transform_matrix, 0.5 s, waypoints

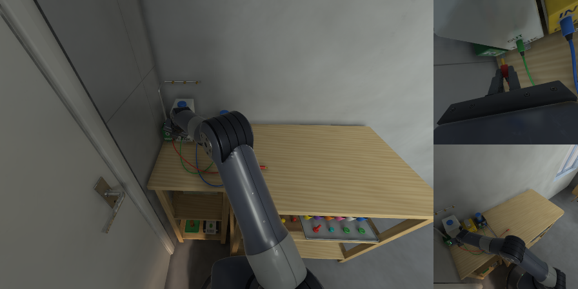R 658 401 103, 43 38 -82, 2 -91 -42, 14. Base. Camera 24 158 658, 72 3 -69, 4 -100 0
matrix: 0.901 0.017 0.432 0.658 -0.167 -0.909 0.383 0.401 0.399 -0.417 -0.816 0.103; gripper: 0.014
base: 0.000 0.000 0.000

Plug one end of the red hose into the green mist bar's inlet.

matrix: 0.897 0.012 0.442 0.662 -0.174 -0.909 0.378 0.432 0.407 -0.416 -0.813 0.088; gripper: 0.000
